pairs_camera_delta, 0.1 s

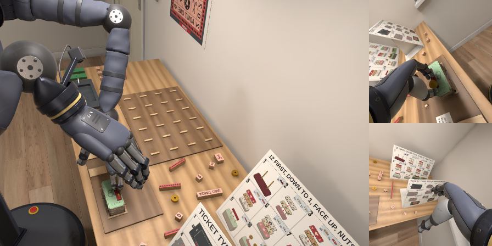R -134 80 538, -10 77 64, 98 19 -8, 96, tips 15 -12 123, 21 106 124, 4 106 125, -13 107 122, -28 104 102. L -239 198 989, -10 78 62, -43 -60 68, 31, tips 15 -23 125, 24 -70 126, 6 -70 125, -10 -40 66, -21 -39 59. Base. Camera 882, 10 -77 -64

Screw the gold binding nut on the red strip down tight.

R: position x=+0 y=-1 z=+0 thumb thumb_x=+0 thumb_y=+0 thumb_z=+0 | L: position x=-1 y=+0 z=+3 rotation rx=+3.0 ry=-20.1 rz=-16.9 grip=+1 thumb thumb_x=+0 thumb_y=+0 thumb_z=+0 index index_x=+0 index_y=+1 index_z=+0 middle middle_x=+0 middle_y=+0 middle_z=+1 ring ring_x=+0 ring_y=+0 ring_z=-1 little little_x=+0 little_y=+0 little_z=+0 | base forward=+0 left=+0 turn_left=+0.0
